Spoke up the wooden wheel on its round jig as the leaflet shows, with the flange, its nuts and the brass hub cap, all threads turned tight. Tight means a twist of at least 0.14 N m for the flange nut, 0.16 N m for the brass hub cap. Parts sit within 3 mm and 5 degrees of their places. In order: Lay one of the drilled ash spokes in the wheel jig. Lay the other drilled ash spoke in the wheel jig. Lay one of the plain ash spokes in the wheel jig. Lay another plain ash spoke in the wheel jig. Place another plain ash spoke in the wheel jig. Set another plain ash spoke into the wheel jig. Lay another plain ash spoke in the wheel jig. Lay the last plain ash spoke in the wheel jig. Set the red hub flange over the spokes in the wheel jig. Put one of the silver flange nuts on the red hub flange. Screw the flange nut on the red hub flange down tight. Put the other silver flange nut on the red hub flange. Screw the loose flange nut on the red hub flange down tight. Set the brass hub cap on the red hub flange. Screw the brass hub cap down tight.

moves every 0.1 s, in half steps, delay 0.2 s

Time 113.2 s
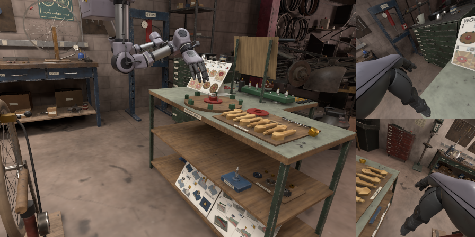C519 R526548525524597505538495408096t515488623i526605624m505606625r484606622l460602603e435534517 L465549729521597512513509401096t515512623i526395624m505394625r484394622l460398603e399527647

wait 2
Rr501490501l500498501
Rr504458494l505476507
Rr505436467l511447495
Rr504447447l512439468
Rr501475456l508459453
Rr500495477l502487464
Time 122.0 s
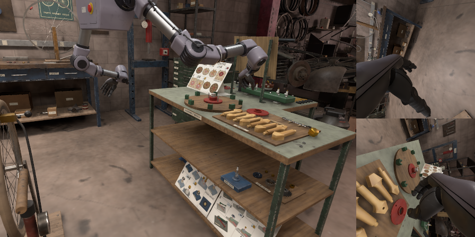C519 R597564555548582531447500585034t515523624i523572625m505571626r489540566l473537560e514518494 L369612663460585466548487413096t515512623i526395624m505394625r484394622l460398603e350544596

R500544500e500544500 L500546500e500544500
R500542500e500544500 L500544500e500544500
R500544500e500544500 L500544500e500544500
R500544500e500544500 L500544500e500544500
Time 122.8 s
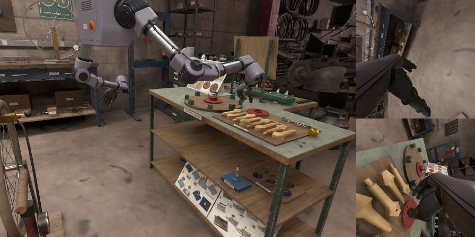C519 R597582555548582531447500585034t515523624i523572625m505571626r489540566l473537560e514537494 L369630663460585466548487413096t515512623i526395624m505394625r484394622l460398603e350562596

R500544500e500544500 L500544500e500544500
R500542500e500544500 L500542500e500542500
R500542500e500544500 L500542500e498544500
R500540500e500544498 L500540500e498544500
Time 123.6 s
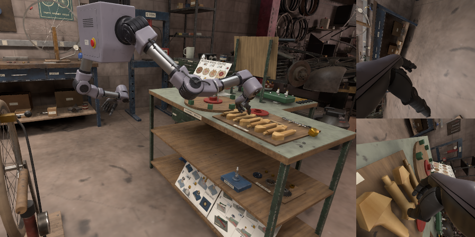C519 R597599555548582531447500585034t515523624i523572625m505571626r489540566l473537560e514555494 L368646663460585466548487413096t515512623i526395624m505394625r484394622l460398603e350580596

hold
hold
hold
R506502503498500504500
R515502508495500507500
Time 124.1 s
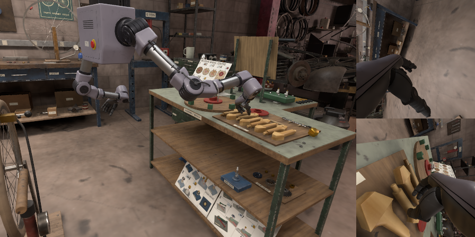C519 R597599555548582531447500585034t515523624i523572625m505571626r489540566l473537560e514556494 L369647663460585466548487413096t515512623i526395624m505394625r484394622l460398603e350582596

R522498516491500511500
R522498518491500513500
R520498514491500513500
R513500511493500509500
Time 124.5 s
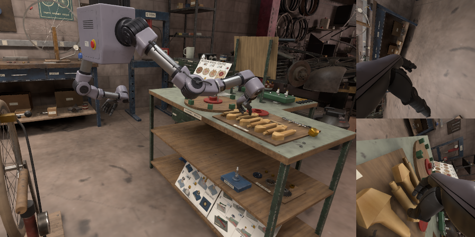C519 R600600556544585528447500585034t515523624i523572625m505571626r489540566l473537560e517555500 L369647663460585466548487413096t515512623i526395624m505394625r484394622l460398603e350582596

R507500505
R502500504
hold
hold
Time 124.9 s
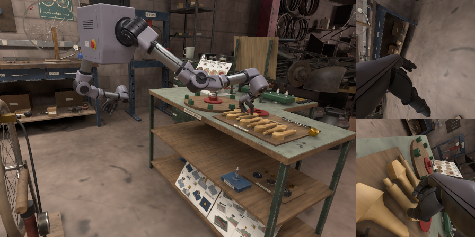C519 R603600559539589525447500584034t515523624i523572625m505571626r489540566l473537560e522550510 L369647663460585466548487413096t515512623i526395624m505394625r484394622l460398603e350582596

hold
R500506498504500496500
R500510498507500489500
R498516496508500485500
R498520498510500483500
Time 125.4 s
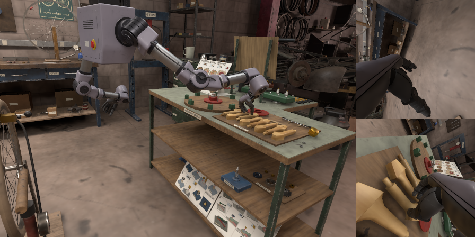C519 R603600559540588525447500585034t515523624i523572625m505571626r489540566l473537560e522551509 L369647663460585466548487413096t515512623i526395624m505394625r484394622l460398603e350582596

R498528498
R500532500504500496500
R500522502
hold
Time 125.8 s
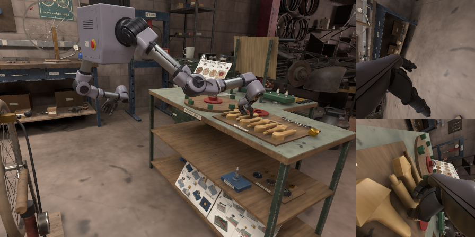C519 R603604558548583530447500585034t515523624i523572625m505571626r489540566l473537560e518555504 L368647663460585466548487413096t515512623i526395624m505394625r484394622l460398603e350582596

R498504500
Rt500502500i500499500m500498500
Rt500506500i500496500m500494500
hold
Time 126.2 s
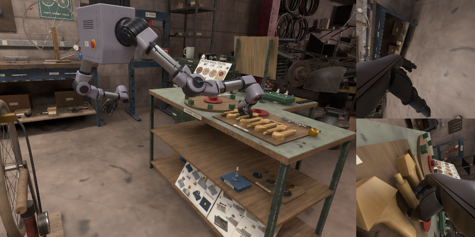C519 R603607558548582530447500585034t515523624i523571625m505571626r489540566l473537560e518555505 L368647663460585466548487413096t515512623i526395624m505394625r484394622l460398603e350582596

Rt500505500i500496500m500494500
Rt499500500i500496500m500494500
Rt500499500i500496500m500499499
Ri500495500m500500499
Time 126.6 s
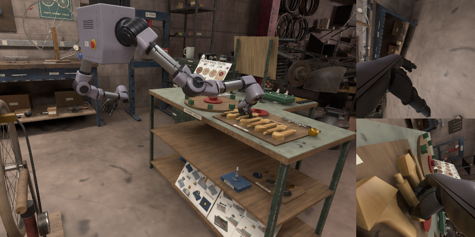C519 R603607558548582530447500585025t515527625i522567625m505566626r489540566l473537560e518555505 L369647663460585466548487413096t515512623i526395624m505394625r484394622l460398603e350582596

Ri500495500
Rt501509498i500497499m500495499
Rt502522494i499492497m500489496r500500497l500500498
Rt503533487i499487494m500484493
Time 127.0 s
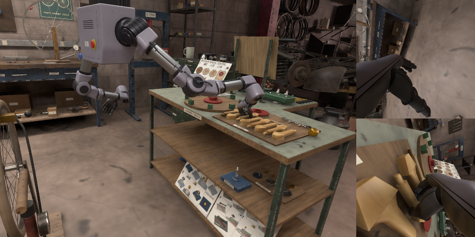C519 R603607558548582530447500585025t515525625i522563626m505565625r489540566l473537560e518555505 L369647663460585466548487413096t515512623i526395624m505394625r484394622l460398603e350582596

Rt504535486i499484494m500484493r500500497l500500497
Rm500483492r500500497
Rt504532487i499483494r500500497l500500498
Rl500500498
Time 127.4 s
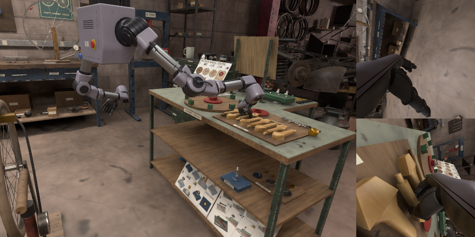C519 R603607558548582530447500585020t515529624i522563625m505563625r489540563l473537557e518555505 L369647663460585466548487413096t515512623i526395624m505394625r484394622l460398603e350582596

Rr500500497l500500498
hold
R500496500r500501497l500501498
R500482500
R500464500
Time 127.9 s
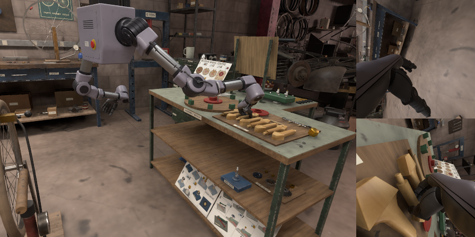C519 R603607558548582530447500585020t515529624i522563625m505563625r489540559l473537554e518555505 L369647663460585466548487413096t515512623i526395624m505394625r484394622l460398603e350582596

R500440500r500501499l500501498
R502420500
R502410500
R500416500r500501499l500501499
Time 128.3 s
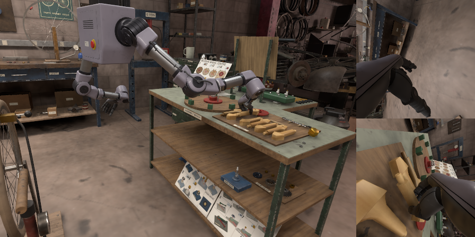C519 R603597558548582530447500585020t515529624i522563625m505563625r488541557l473539552e518554503 L368647663460585466548487413096t515512623i526395624m505394625r484394622l460398603e350582596

R500434500
R502454500
R500476500
hold
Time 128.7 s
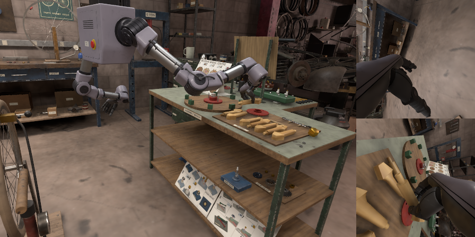C519 R603582558548582530447501585020t515529624i522563625m505563625r488543556l472540551e520551498 L369647663460585466548487413096t515512623i526395624m505394625r484394622l460398603e350582596

R500500500
hold
B500501500
B503507506
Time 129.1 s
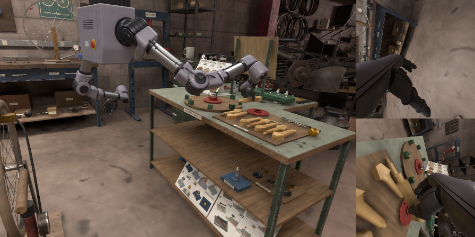C519 R603580558548582530447500585020t515529624i522563625m505563625r488543556l472540551e520550498 L368647663460585466548487413096t515512623i526395624m505394625r484394622l460398603e350582596

B507518516
B511532529
B514544540
B517553548
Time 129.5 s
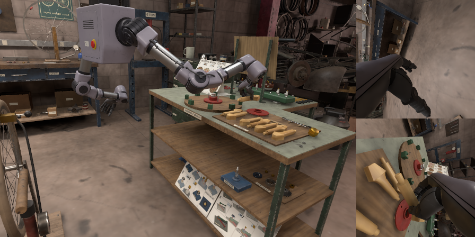C519 R601580567548582531444500583020t515529624i522563625m505563625r488543556l472540551e520550503 L364647665461585465550487414096t515512623i526395624m505394625r484394622l460398603e348582598

B519560553
B519562555
B519561555
B517555550
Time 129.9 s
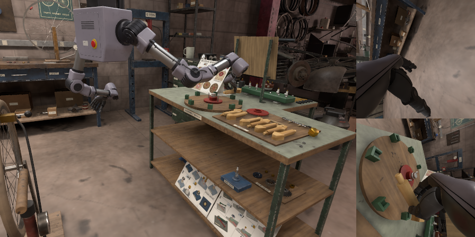C519 R586580616543582538433500574020t515529624i522563625m505563625r488543556l472540551e516550538 L338647680467585460562487422096t515512623i526395624m505394625r484394622l460398603e333582610

B516549544
B512538534
B509526524
B504513512
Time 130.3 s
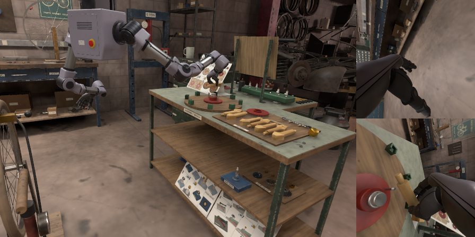C519 R564580662537582543424500564020t515529624i522563625m505563625r488543556l472540551e506550576 L309647691473585456572487432096t515512623i526395624m505394625r484394622l460398603e314582620

hold
hold
hold
hold
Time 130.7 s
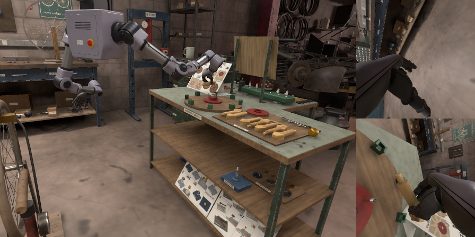C519 R559580671536582544422500562020t515529624i522563625m505563625r488543556l472540551e501550587 L303647692474585455574487434096t515512623i526395624m505394625r484394622l460398603e308582623

hold
Rt503532487
hold
hold
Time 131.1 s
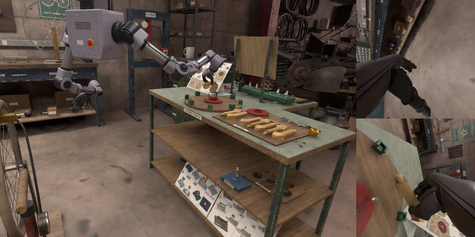C519 R559580671536582545422500562020t515529624i522563625m505563625r488543556l472540551e501550587 L303647692474585455574487434096t515512623i526395624m505394625r484394622l460398603e308582623

hold
R498500500500508500500
R496502498500516500500
R492504497500526500500
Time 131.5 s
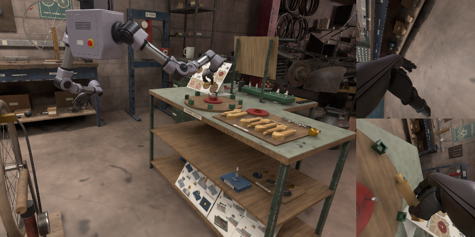C519 R559580671536582544422500562020t515529624i522563625m505563625r488543556l472540551e501550587 L303647692474585455574487434096t515512623i526395624m505394625r484394622l460398603e308582623

R490502497500532500500
R488502499500536500500
R490502499502540500500
R490502499502540500500
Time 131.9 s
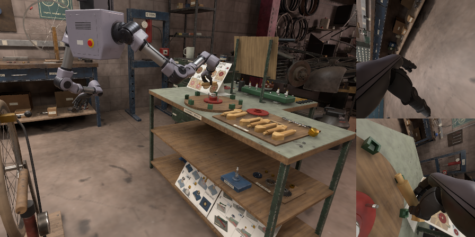C519 R558581670544582536436500576020t515529624i522563625m505563625r488543556l472540551e499554581 L303647692474585455574487434096t515512623i526395624m505394625r484394622l460398603e308582623

R490502499500538500500
R490502501500538500500
R492502501500540498500
R490502501500540498500
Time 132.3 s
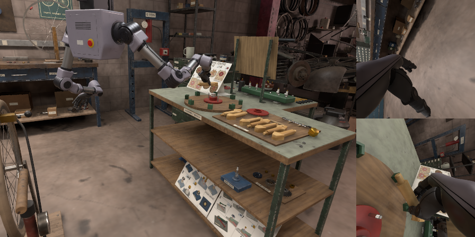C519 R556581670552582523459500591020t515529624i522563625m505563625r488543556l472540551e494560578 L303647692474585455574487434096t515512623i526395624m505394625r484394622l460398603e308582623

R490504501500540500500
R492504501500538500500
R494502503500538498500
R492502501500540498500
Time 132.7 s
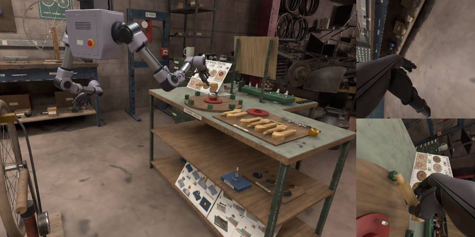C519 R554582669556582508487500599020t515529624i522563625m505563625r488543556l472540551e487566581 L303647692474585455574487434096t515512623i526395624m505394625r484394622l460398603e308582623

R492504501498540500500
R492504501498540500500
R494504503498540500500
R494502503500540498500
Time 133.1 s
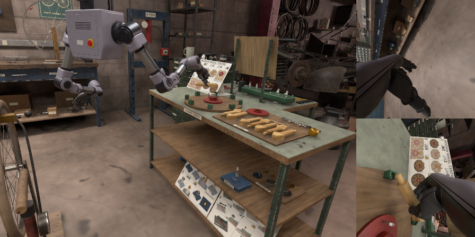C519 R553582669556582492515500599020t514529624i522563625m505563625r488543556l472540551e479571589 L303647692474585455574487434096t515512623i526395624m505394625r484394622l460398603e308582623

R494504501500540498500
R494504501498540500500
R496506500498538500500
R496506502498538500500
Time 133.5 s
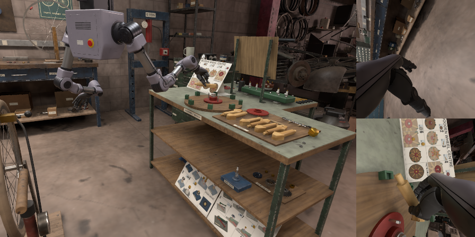C519 R552583668552582476543499590020t514529624i522563625m505563625r488543556l472540551e472574599 L303647692474585455574487434096t515512623i526395624m505394625r484394622l460398603e308582623

R496508500498540500500
R496506500500540500500
R496506500500538498500
R498506502500538498500
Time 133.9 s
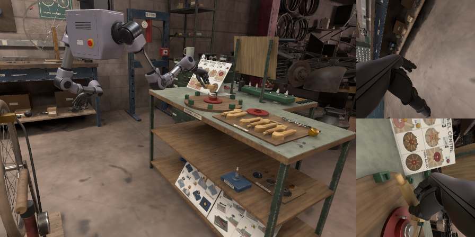C519 R551584668542582463566500575020t514529624i522563625m505563625r488543556l472540551e468572609 L303647692474585455574487434096t515512623i526395624m505394625r484394622l460398603e308582623

R498510502498536500500
R498516502498524500500
R500520500500512500500
R500516498500504500500m500482491
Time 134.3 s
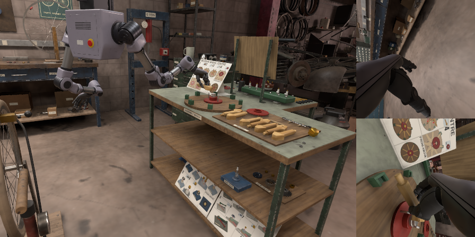C519 R550586668532582453583500556020t514529624i522563625m505563625r488543556l472540551e466570616 L303647692474585455574487434096t515512623i526395624m505394625r484394622l460398603e308582623

R500506498
R500502500
R500502502500500500500
hold
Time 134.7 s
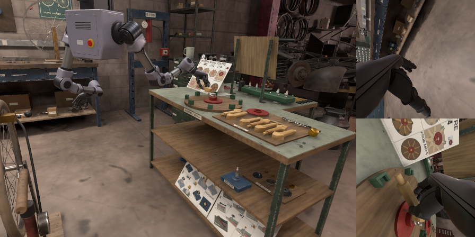C519 R550589667530582452585500553020t514528624i522563625m505563625r488543556l472540551e466569618 L303647692474585455574487434096t515512623i526395624m505394625r484394622l460398603e308582623

hold
hold
R504506498498500500500
R508512497496498498500
R508518499
